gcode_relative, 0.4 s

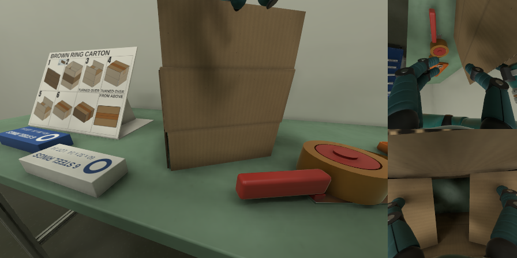R 548 -107 179, 27 1 -96, 8 -100 1, 126, tips 0 -95 131, 12 86 139, -12 100 130. L 349 -91 256, 25 -55 -80, 97 9 24, 50, tips 0 34 145, 12 -33 147, -12 -33 147. Base. Head -8 22. Camera 196 -13 175, 92 -13 -37, -14 -99 0

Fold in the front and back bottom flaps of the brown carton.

T1 M100 (thumb) 0.0 -9.6 -3.7
T1 M100 (index) 0.0 10.6 -5.2
T1 M100 (middle) 0.0 9.4 -5.7
T2 G91 G1 X0.0 Y0.0 Z0.0 A0.0 B0.0 C0.0 S49.8
